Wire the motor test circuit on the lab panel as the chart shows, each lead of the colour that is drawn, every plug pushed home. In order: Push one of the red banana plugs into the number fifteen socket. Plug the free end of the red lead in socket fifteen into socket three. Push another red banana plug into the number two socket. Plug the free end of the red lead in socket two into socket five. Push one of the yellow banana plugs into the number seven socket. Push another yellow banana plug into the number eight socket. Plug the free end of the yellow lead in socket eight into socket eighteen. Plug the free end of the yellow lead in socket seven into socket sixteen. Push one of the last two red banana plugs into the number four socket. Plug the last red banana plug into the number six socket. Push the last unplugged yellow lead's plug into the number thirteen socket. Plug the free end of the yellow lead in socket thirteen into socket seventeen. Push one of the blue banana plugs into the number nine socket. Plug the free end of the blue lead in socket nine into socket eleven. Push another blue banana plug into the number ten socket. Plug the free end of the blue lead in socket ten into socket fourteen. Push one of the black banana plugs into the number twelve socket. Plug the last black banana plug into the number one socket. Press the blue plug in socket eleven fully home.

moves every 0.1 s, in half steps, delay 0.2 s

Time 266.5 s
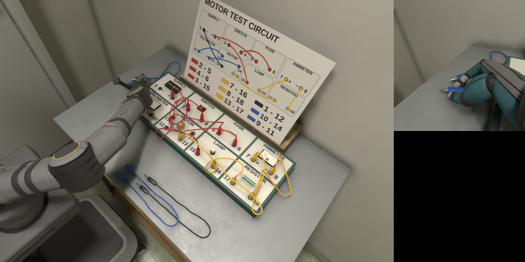C557 R445681417438568538553500585004t513527604i513550605m506537561e443623305

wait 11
R504502498t499502499i500497499
R508504494t500507498i501492498
R510504495t500513495i502486495m500500498
Rt500517494i503483493m500500497
hold
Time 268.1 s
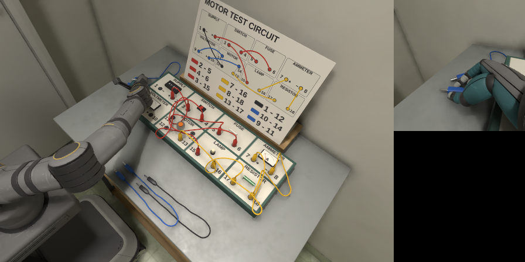C557 R446681417438568538553500585003t514527604i513549605m506537561e443623305

Rm500500497
Ri503485494
R502498498m500500497
R502474498500502498500
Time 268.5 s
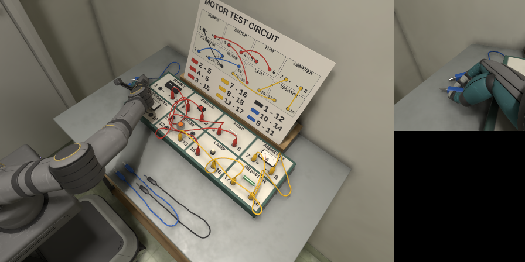C557 R446681416437568538553500585001t514528604i514547605m506537558e443624305

R502442494496502492500
R505396486489500477500t501513496i500487495m500500498
R506366474480500461500t502508498i499492497
R504370466473500446500t503507498i499493497m500501498
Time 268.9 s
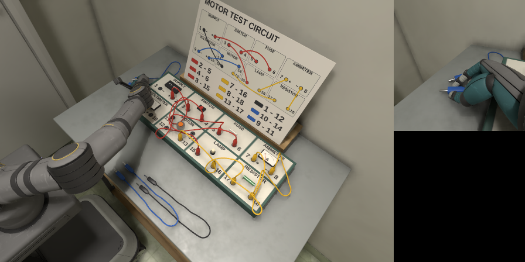C557 R447679416438569539553500585001t512529604i516547605m506537555e442622304

R504390460470502438500t503509497i500491496
R504418458466504434500t503512496i501489496
R507434456466504432500t502514495i501488495
R505444456464504430500t502515495i501486495
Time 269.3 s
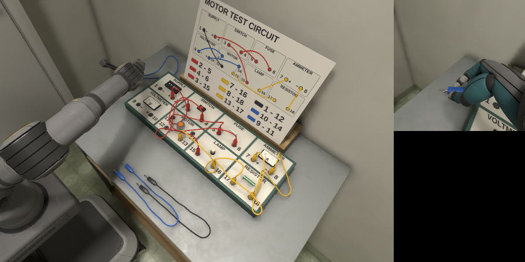C557 R448661411456585530553497585002t512528604i514548605m506538553e429601304

R507454456464506430500t502516494i502485494
R507466456464506430500
R507478456464508430500
R509488456464508432500
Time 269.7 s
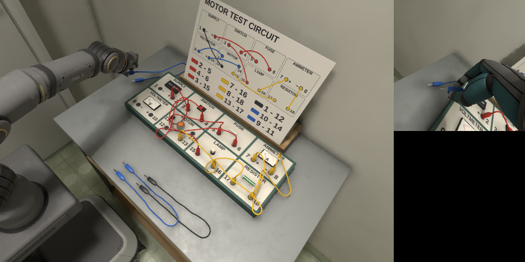C557 R450653404491598515553493585002t513528604i513548605m506538553e408587307

R507494456464510432500
R509498456466510432500
R509506456466510432500
R510528461468510434500
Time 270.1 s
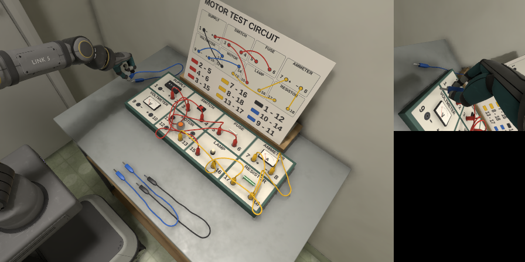C557 R452650397526596496553489584002t513529604i513548605m506538553e392583310

R510552467471510440500
R507572478481506457500
R505578490t502513496i502487495e564520532
R502562498497500488500t502512496i502489495
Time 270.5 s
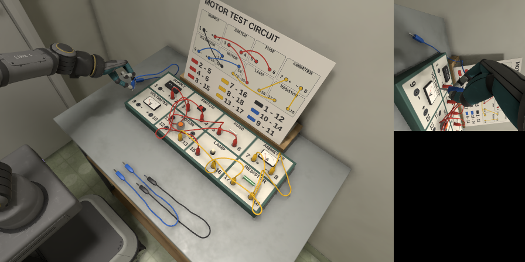C557 R455653390556580478554486583002t513529604i513548605m506538553e390582312

R500538500t501506498i501494498
hold
hold
hold
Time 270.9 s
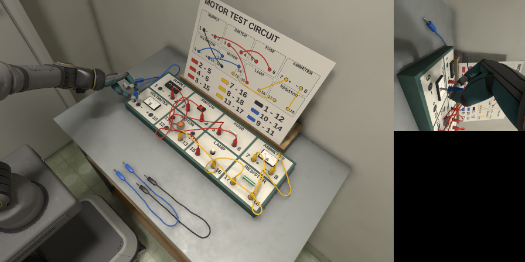C557 R455663388564572474553483583002t513528604i513548605m506538553e398585316

hold
hold
hold
hold
hold
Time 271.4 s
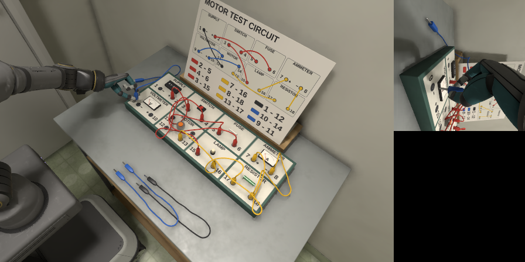C557 R455663388564572474553483583002t513528604i513549605m506538553e399585316

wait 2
R502506500500500498500
R504512500500500496500
R504518500498500494500
R504520500498500494500
R502518502
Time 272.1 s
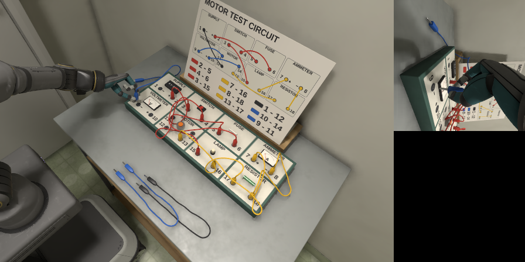C557 R455664388565572474553482583002t513528604i513549605m506538553e399585316

R502516500500500496500
R500514500
R500514500498500496500
R498514500498500494500
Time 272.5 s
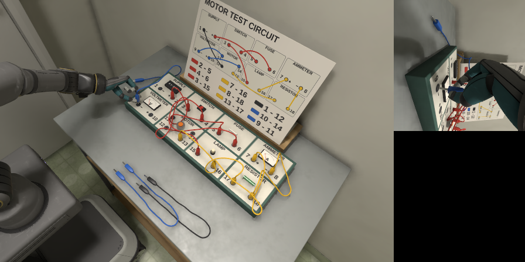C557 R456667389567570474552482583002t513528604i513549605m506538553e402587318

R498516502498500492500
hold
hold
Rt501508498i501491497
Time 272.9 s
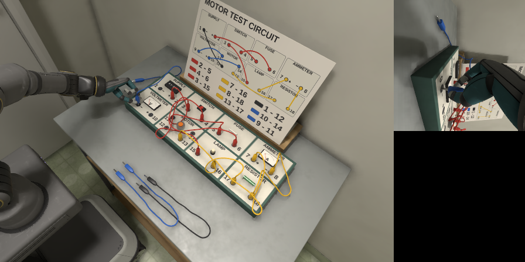C557 R456669389569568473552481583002t513528604i513549605m506538553e404588320

Rt502510497i502489496
Rt502511496i502487495
Rt503513496i503486495
Rt503514495i503484494
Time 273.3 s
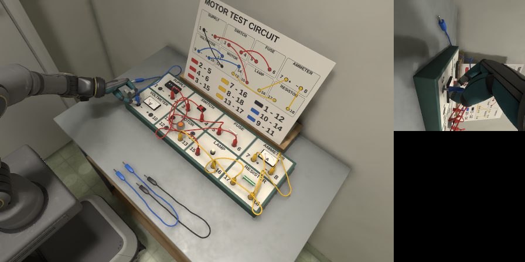C557 R455669389570566473551480583002t512529604i513549605m506538553e405588321

R502502498t504524489i505475487m500500501
R502504498t505531483i506468480
R502508498t505532483
R500512500t505525488i505474486m500500499
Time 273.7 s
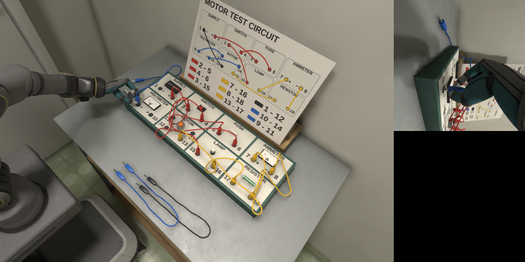C557 R455670389570566473551480583001t513529603i515548605m506538553e405588321

R500516500t505526488i505473485
R502520500t506529485i507470482
R502522498t506532482i507467479
R502524498t507531482
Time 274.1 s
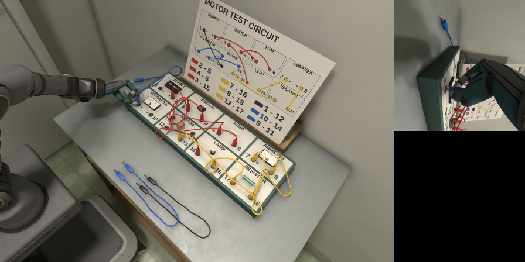C557 R455671389570566473551480583000t512530603i514548605m506538553e405589321

hold
R504516498t508530485i507469481
R504506498t504515494i503483493
R504498498t501499500i500499500
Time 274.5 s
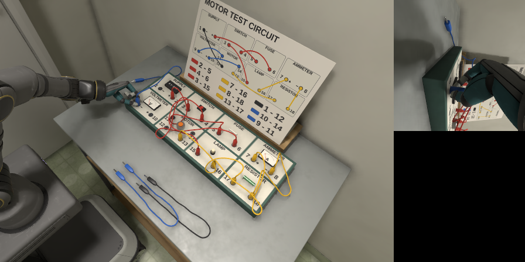C557 R455673389570566473551479583000t510531603i513548605m506538552e407590322

R504492498t501498500i500501500
Rt501498500i500501499
Rt501498500i500501499
Rt501497500i500503500
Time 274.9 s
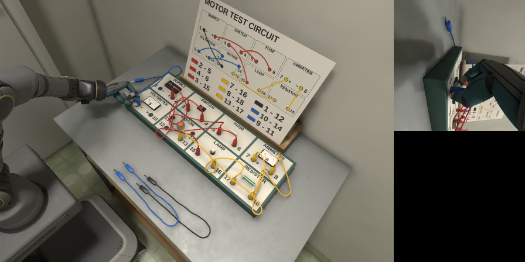C557 R455673389570566473551480583002t509529603i513550606m506538552e406590322

Rt501493501i499507500m500500502
Rt502494501m500499506
Rt502496501i500504500m500499504
R492486504i500501500m500499506
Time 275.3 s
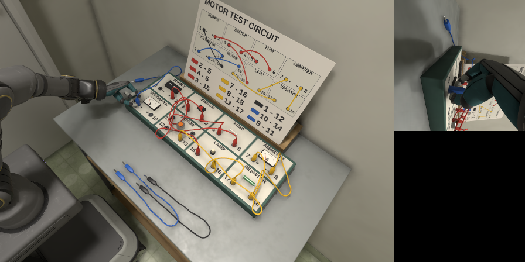C557 R455672389570566473551480583007t510525603i513553605m506538553e406589322

R475464511
R459428522502496504500m500500504
R448392533505492512500
R460382540510484529500m499500502
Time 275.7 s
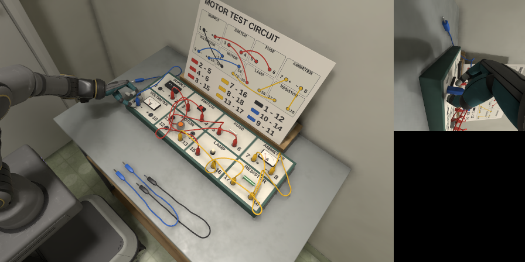C557 R454670389570566473551480583013t512521604i513557605m506536559e405589321

R481392547515476549500
R503422552520468563500
R519450559526462572500
R528470562528462574500e561510486
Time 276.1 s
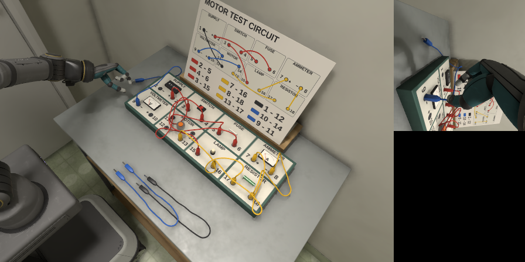C557 R448656394563575479549483586013t512521604i513557605m505536562e393583314

R534482564528462576500
R538488562525464578500
R538490562521464581500
R536504560517466583500
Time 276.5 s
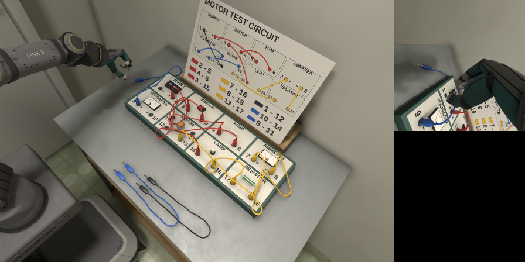C557 R449650403533594497537490592013t512521604i513557605m505536562e397584311

R536526560513466585500
R535570556509468583500
R533616554507472579500
R527638548504476568500
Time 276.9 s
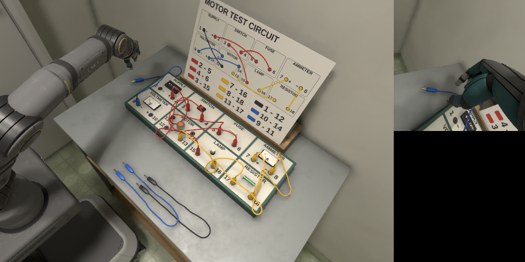C557 R453650413491599508524494597013t512521604i513557605m505536562e424598312

R520636539501482554500
R512602527500488538500
R505562514
hold
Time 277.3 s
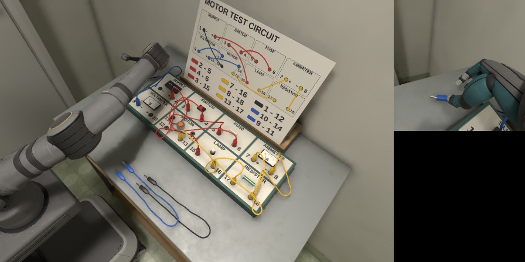C557 R456667421454589506511499599013t512521604i513557605m505536562e438623324

hold
hold
hold
R500500500
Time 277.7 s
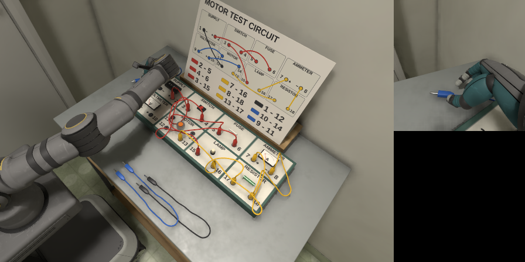C557 R457674423446584504508500600013t512521604i513557605m505536562e439632330

R496506500
R492514500500502500500
R488526499
R484532501500504502500t500502500i500498500
R484534501t500504500i500496500
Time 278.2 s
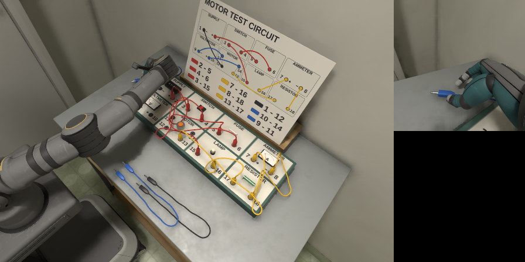C557 R456676423446584505509500600013t512521604i513557605m505536562e439632329

R486530501i500496500
Rt500504500i500495500
R494510500t500503500i500495500
Rt500503500i500495500
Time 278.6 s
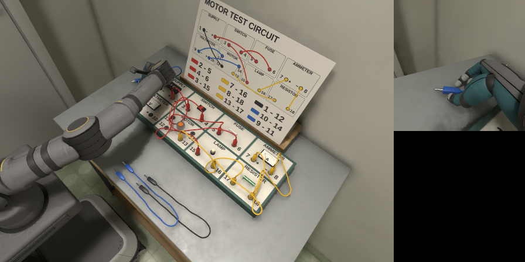C557 R454680423445583506510500599008t513525604i513554605m505536562e440632328

Rt500503500i501495500
Rt500502500i500499500
R500498500t500505499i501493498
R500476498500500498500t501512496i502487495m500500498
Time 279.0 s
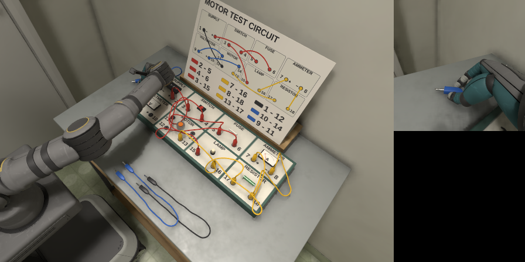C557 R453681423445583506511500599004t513527604i513550606m505536562e440632327

R502446496500502496500t501517494i503483493m501500497
R507400486501506488500t501514495i502487495e492440471
R511364477501510478500t500509497i501491497m500500497e484414459
R518338467500512470500t501507498i501493498m500500497
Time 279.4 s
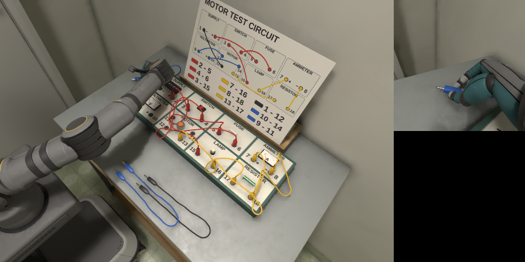C557 R453677423446584506511500599001t513528604i514548605m505536560e440631327

R520328461498514466500t501509498i502491497
R523328455498516462500t501510497i502489496m500500497
R525340451497520458500t501512496i502487495
R529380444495522448500t501514495i502485494m500500497
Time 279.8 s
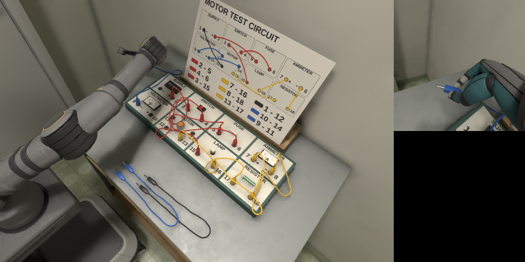C557 R457654419460591509517498599002t513528604i514549605m505536557e437617321

R534428436491526441500t502512496i502488495
R536468432490530437500t502514495i503486494m500501498
R538490428486532435500t502515495i503484494
R538498428484532435500t501516494i502484493
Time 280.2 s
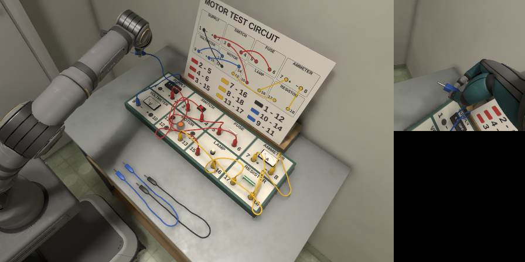C557 R462637411486599510528494596001t513529604i514548605m506536554e427601313

R536504426482532435500
R531514424480534435500t502516494
R523524417478534437500
R515536413476536438500
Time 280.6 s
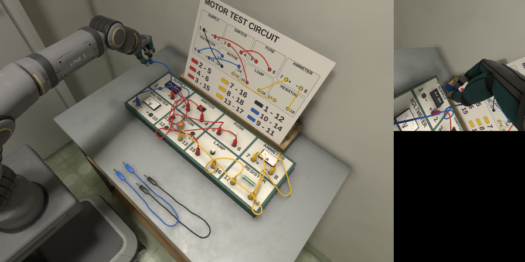C557 R469636400521598502541489591001t513529604i513548605m505537553e412589307

R509542408473536440500
R507546408471536440500
R509548410471536440500
R515552417470536440500
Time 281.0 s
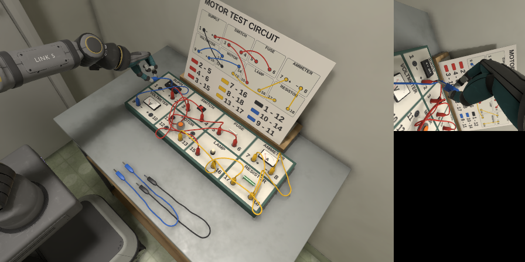C557 R473642386549585484553485583001t513529604i513548605m505537553e394583309

R520558425469536442500
R521582445475528454500e593526528
R520602467482520467500
R526598498
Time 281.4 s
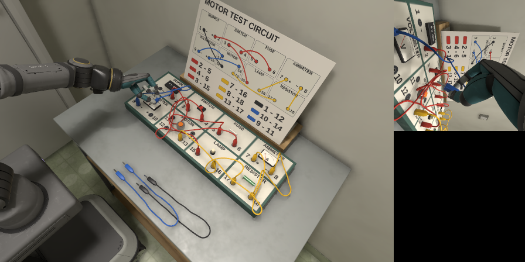C557 R475649372566563460563481575001t514529604i513548605m505537553e393583310

R537576520t501511496i502490496
R550544535t500507498i501494498
R556522539500500498500
R542508531t500508498i501493498
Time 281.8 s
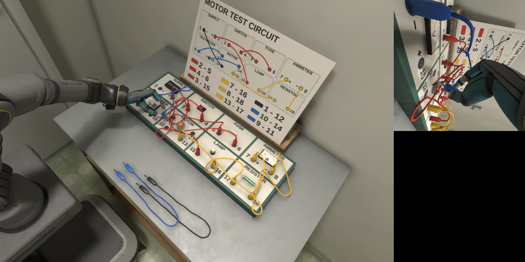C557 R480663371570554453566478572002t514528604i514548605m505537553e409589316

R527502518t500510497i501491497
Rt501509497i501492497
Rt501507498i501493498
hold
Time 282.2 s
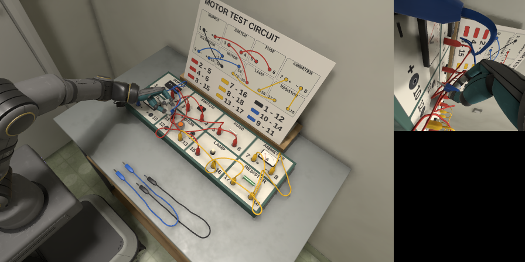C557 R486664375570553453566477572002t513528604i513548605m505537553e416594319

hold
hold
hold
hold
R500480500
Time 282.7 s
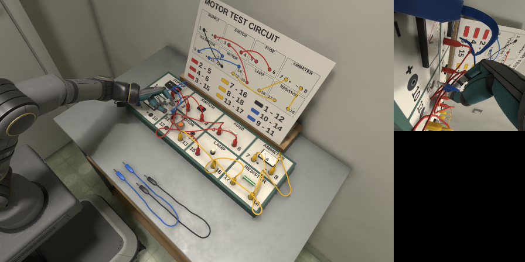C557 R486664375570553453565477572002t514528604i514548605m505537553e416594319

R500460500
R500428500
R500408500
R500404500
R500416500
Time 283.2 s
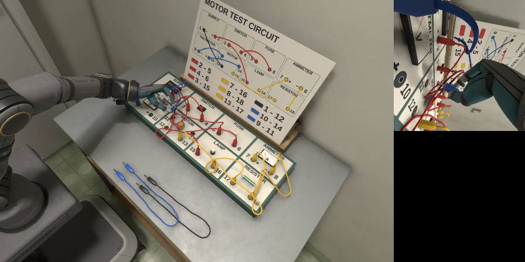C557 R486660375570553453565477572002t514528604i514548605m505537553e414592318

R500444500t500508497i501492497
Rt500508498i501493498
hold
R502496500
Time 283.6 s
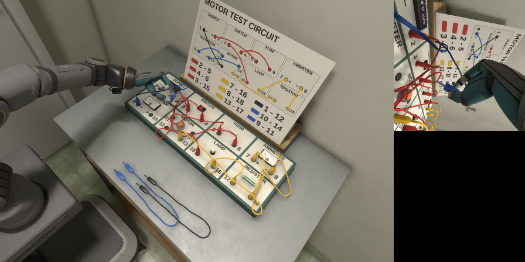C557 R486647375570553453565477572002t514528604i514548605m505537553e407588315

hold
hold
R484512499
R468528498
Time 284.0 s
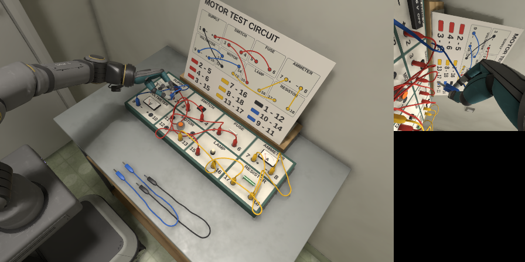C557 R486645375570553453565477572002t513528604i513549606m505537553e406587315

R448554497
R442576497e517510513
R456592497
R480594497
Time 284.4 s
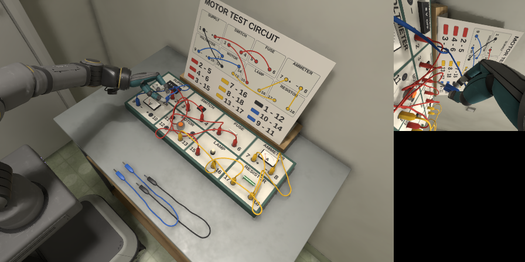C557 R481650375570553453565477572002t513528604i513549606m505537553e405587315

R514574495t500508497i501491497
R543548493
R559524489t500507498i501492497
R563510490
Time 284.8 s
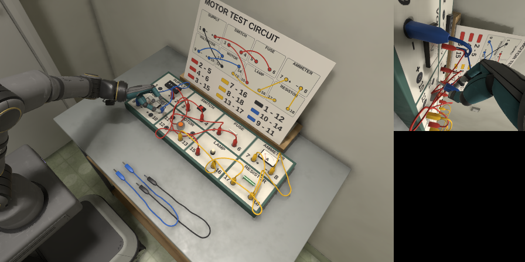C557 R478663375570553453565477572002t513528604i513549606m505537553e411591318

R547504493
hold
hold
hold
